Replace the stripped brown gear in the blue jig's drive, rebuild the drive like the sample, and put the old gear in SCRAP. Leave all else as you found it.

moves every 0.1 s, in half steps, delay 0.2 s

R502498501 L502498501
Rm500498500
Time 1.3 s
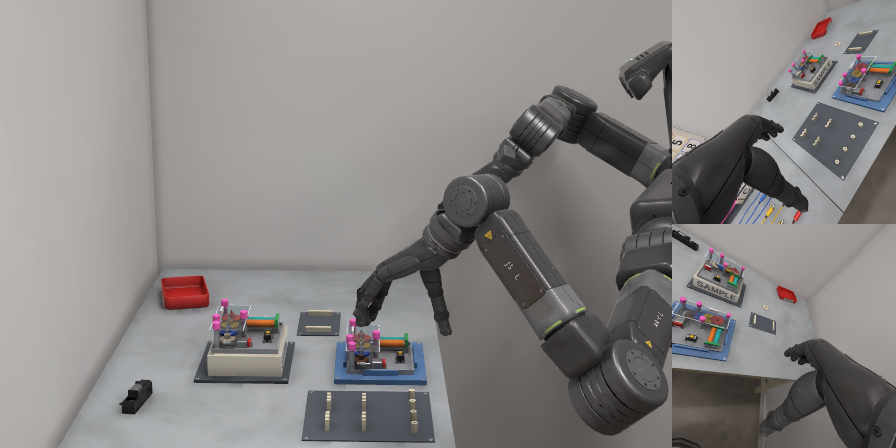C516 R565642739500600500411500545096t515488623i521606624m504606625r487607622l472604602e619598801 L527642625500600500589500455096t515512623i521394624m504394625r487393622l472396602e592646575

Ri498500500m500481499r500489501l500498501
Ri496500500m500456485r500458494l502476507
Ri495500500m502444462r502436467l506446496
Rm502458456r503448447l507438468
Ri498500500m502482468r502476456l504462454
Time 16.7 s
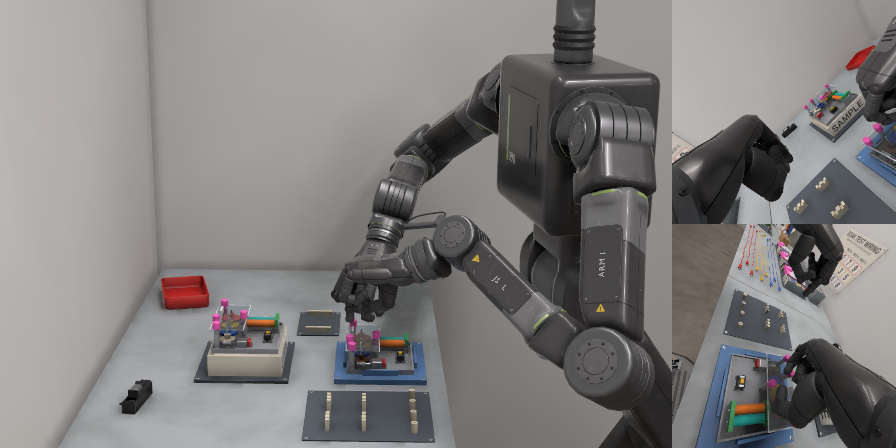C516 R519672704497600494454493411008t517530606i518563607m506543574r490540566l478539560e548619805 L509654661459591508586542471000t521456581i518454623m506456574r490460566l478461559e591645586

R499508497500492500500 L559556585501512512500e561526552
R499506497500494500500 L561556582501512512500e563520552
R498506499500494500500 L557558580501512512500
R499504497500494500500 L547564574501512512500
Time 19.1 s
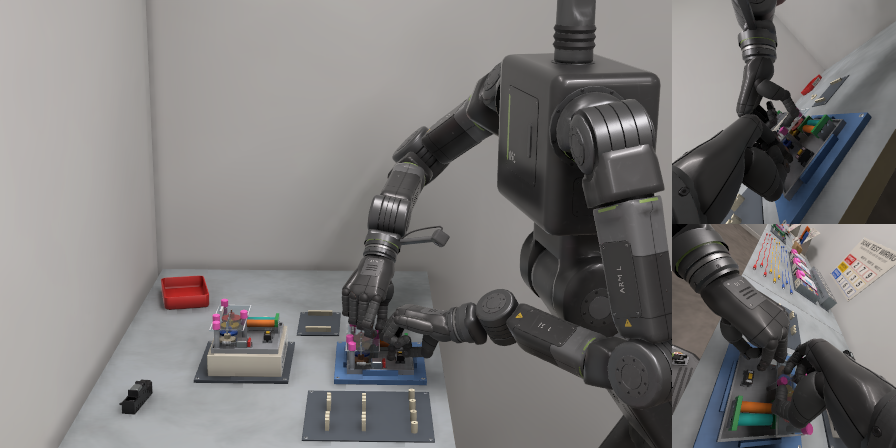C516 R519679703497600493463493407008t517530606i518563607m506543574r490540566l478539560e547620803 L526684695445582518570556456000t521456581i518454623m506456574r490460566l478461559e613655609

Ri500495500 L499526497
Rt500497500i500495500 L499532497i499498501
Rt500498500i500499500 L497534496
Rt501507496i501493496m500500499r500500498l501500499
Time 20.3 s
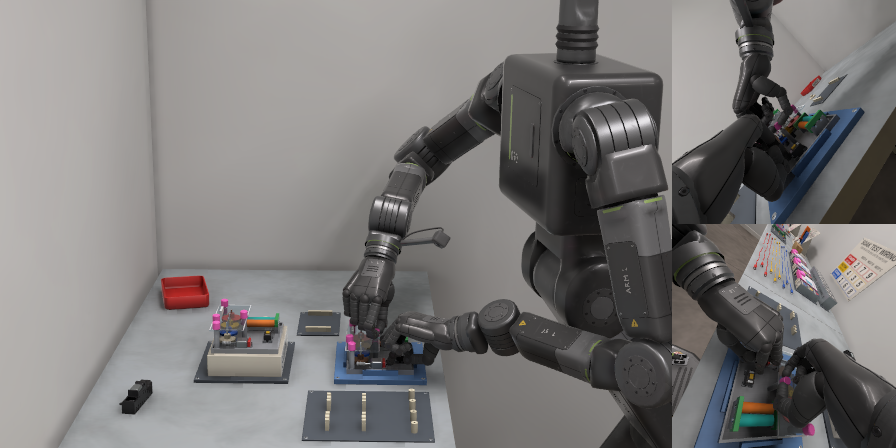C516 R520679702497600493463493407001t517534607i519557608m506543568r490540561l479539555e547620803 L527687695444581519569558457000t521456581i517450625m506456574r490460566l478461559e615655611

R497492501m500500497r500501497l500501498
Li500504499
hold
Rm500501499r500501499l500501499
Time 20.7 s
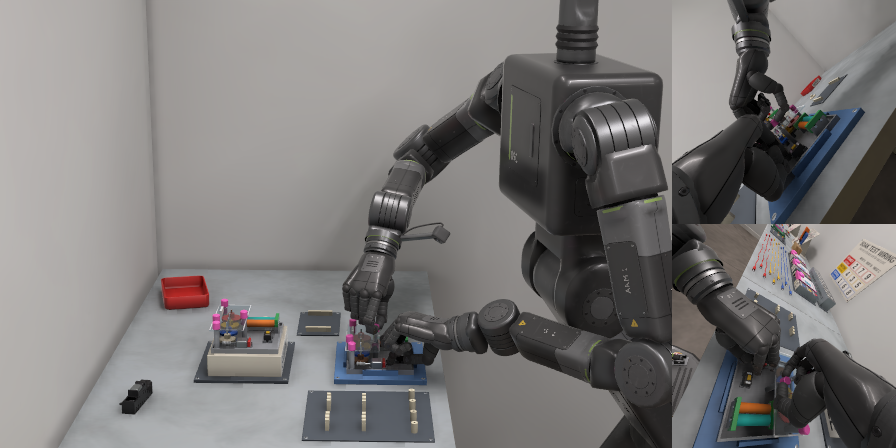C516 R520677703497600493463493407001t518534607i518557608m507543565r490541558l479540552e546619803 L527687695444581519569558457000t521456581i517451625m506456574r490460566l478461559e615655611

Li501505498
hold
Rm500501499r499501499l500501500
R496500500 Li501504499
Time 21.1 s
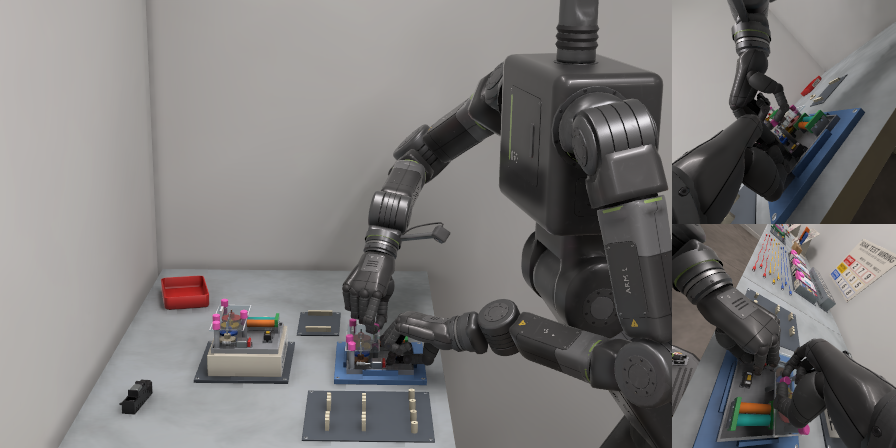C516 R520677703497600493463493407001t518535607i518557608m507544564r490542557l478541551e546619803 L527687695444581519569558457000t521456581i517450625m506456574r490460566l478461559e615655611

Li501506498
Li501504499
Li501506498
hold
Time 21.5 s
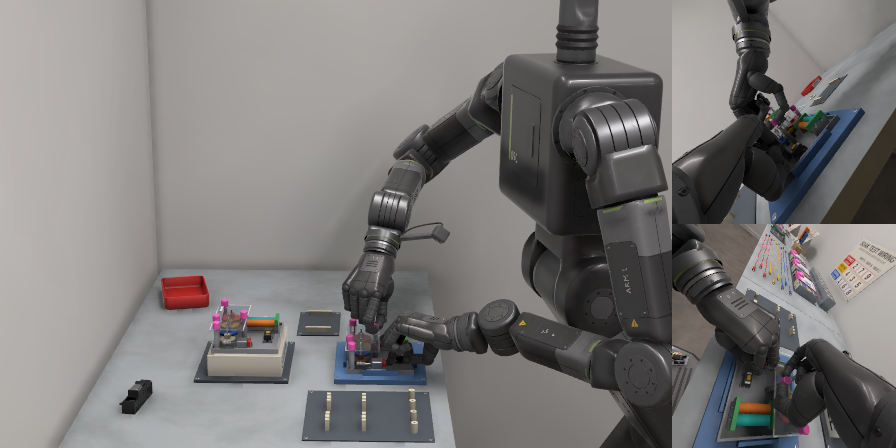C516 R519677703497600493463493407001t518535607i518557608m506545563r490542556l478542551e546619803 L527687695444581519569558457000t521456581i517451625m506456574r490460566l478461559e615655611

Li501507498
R492498507500506500500
R485492519500514500500
R474490541500522500500
R459496564500530500500 Li501507497
R449512579501538498500
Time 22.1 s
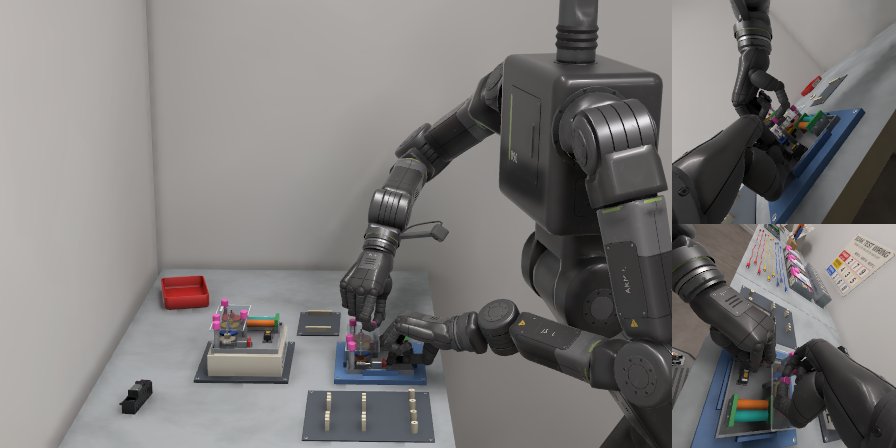C516 R518676705497600493458493410001t518535607i518557608m506545563r490542556l478542551e547619804 L527687695444581519569558457000t521456581i517451625m506456574r490460566l478461559e615655611

R445528586501540498500 Li501508497
R451544576498538499500 Li501506498
R458566571501540498500 L496530495496498495500
R469576549500536500500 Li501509497
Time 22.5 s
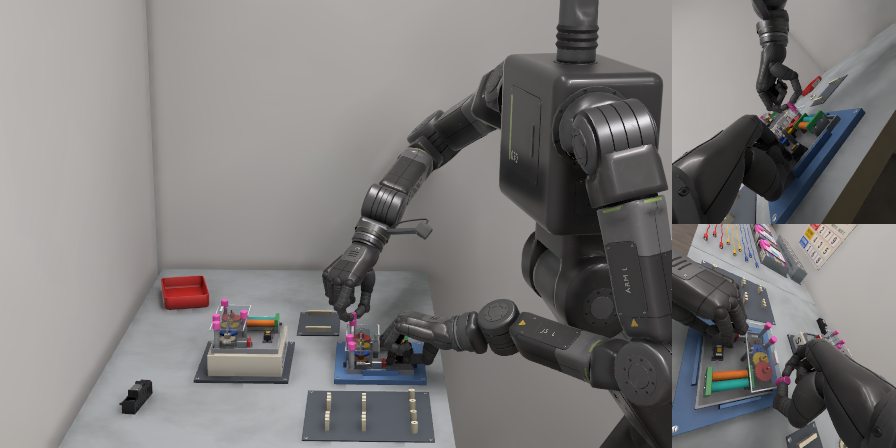C516 R510677718496600494439492421001t518535606i518557608m506545563r490542556l478542551e554613811 L527687695444581519569558457000t521456581i517451625m506456574r490460566l478461559e615655611

R482560526502530501500
R491542509502520501500t500512494i502489494
R496524500t500499500i500499500 L496530495
R496512498i500501500
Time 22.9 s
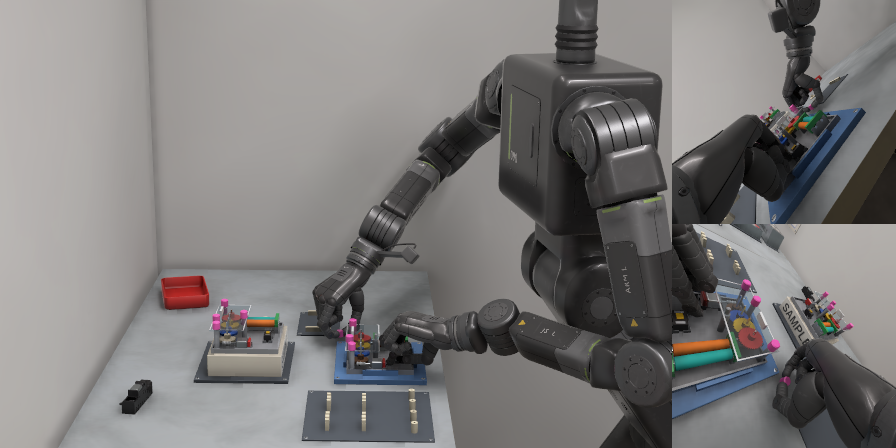C516 R504691729495600495421493439002t519534607i518557608m506545563r490542556l478542551e560617811 L526687695444581519569558457000t521456581i517452624m506456574r490460566l478461559e615655611

Rt500498500i500502500 Li501506498
R498502499500500500500t501498500i500503500
Rt501496501i500503500
Rt500494501i499504499
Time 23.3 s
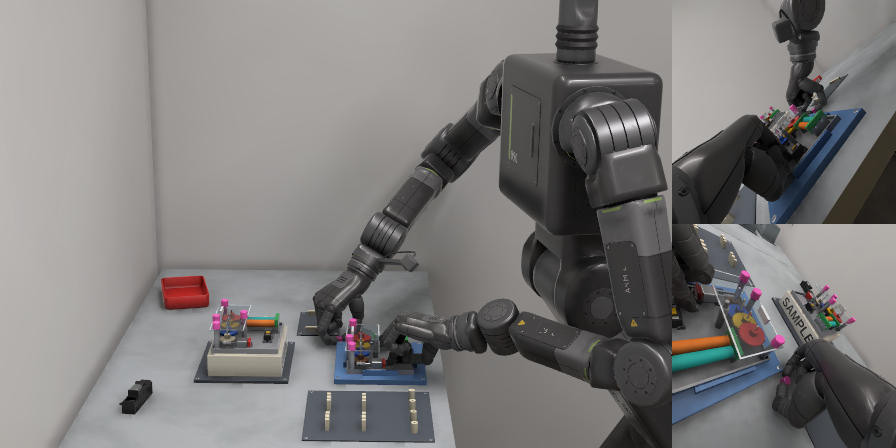C516 R504693729494600496419493441004t518533606i518559608m506545563r490542556l478542551e561620810 L526687695444581519569558457000t521456581i517452624m506456574r490460566l478461559e615655611

Rt500494501
R498494499i500501500
R498482499t500496500
R496470498500504500500t500499500i500501500m500499502r500499501l500499501
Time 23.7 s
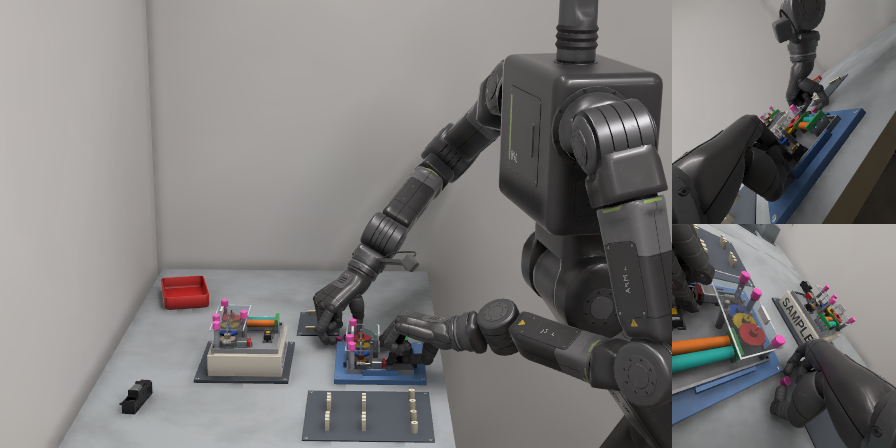C516 R504693729494600496419493441010t519529606i518563607m506545563r490542556l478542551e561620810 L526687695444581519569558457000t521456581i517452625m506456574r490460566l478461559e615655611

R497464496500510500500t500503500m500499505r501497503l500500503
R502460488500520500500t499504500m500498507r500498506l500499504
R509456478500528500500m500499507l501498506
R514454469500532500500m500500506r500500503e503532481
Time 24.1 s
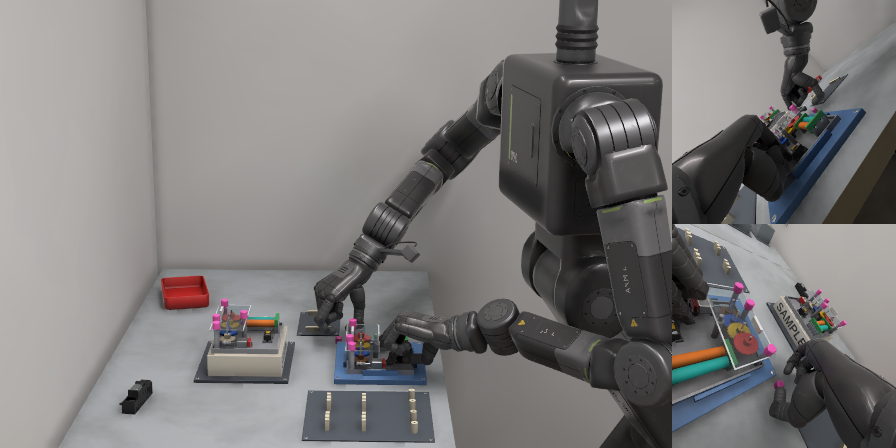C516 R504687729494600496417493445011t519528607i518563607m506544566r490540558l478541553e561618811 L526687695444581519569558457000t521456581i517452625m506456574r490460566l478461559e615655611

R515460467500534500500r500500502l500500502e499540472
R514468465501534498500m500501503r500500502l500500502
R514476469501534498500r500500502
R511486474500532500500r500500502l501499502
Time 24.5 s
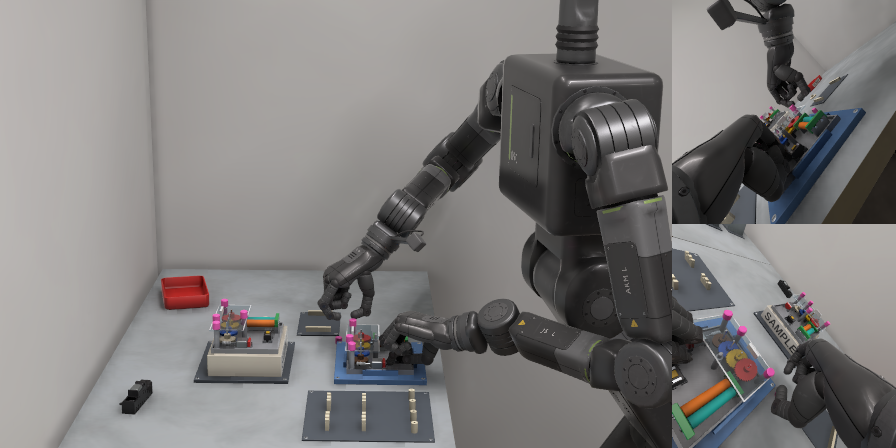C516 R507679723493600497407492465009t518530606i518564607m506543573r490540563l478540558e562624808 L526687695444581519569558457000t521456581i517452625m506456574r490460566l478461559e615655611

R508496481500526500500r500500502
R505500487500516500500
hold
R498502499501502498500
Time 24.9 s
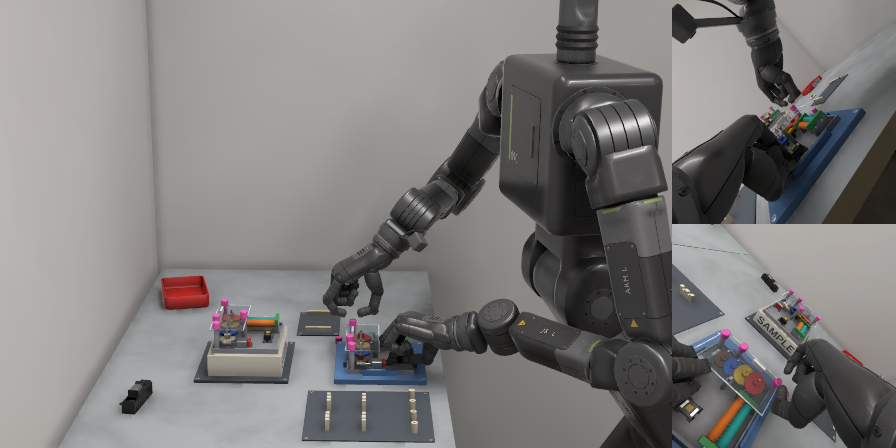C516 R510676718493600498402492484009t518530606i518564607m507544574r490540565l479539560e563634799 L526687695444581519569558457000t521456581i517452625m506456574r490460566l478461559e615655611

hold
R496500500
R496502500
R496510500
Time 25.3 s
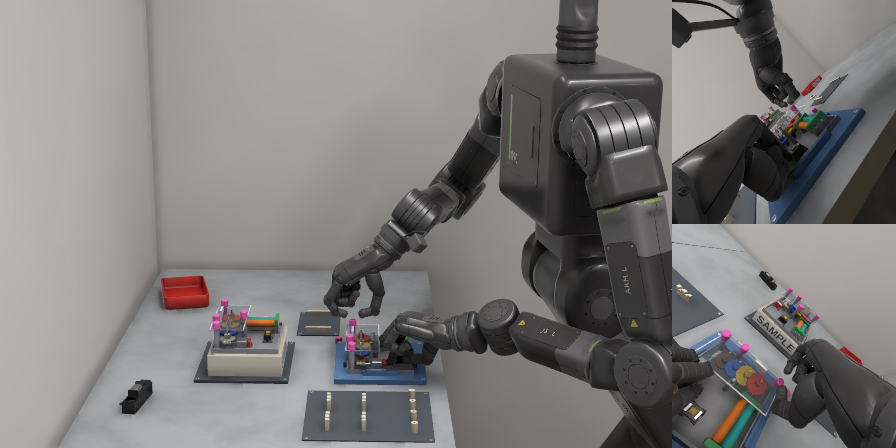C516 R510676718493600499401493486009t518530606i518564607m507544574r490540566l479539560e563636797 L526687695444581519569558457000t521456581i517452625m506456574r490460566l478461559e615655611

R496520500
R498520499
R497516501t500503500i500498500
Rt500505500i500496500
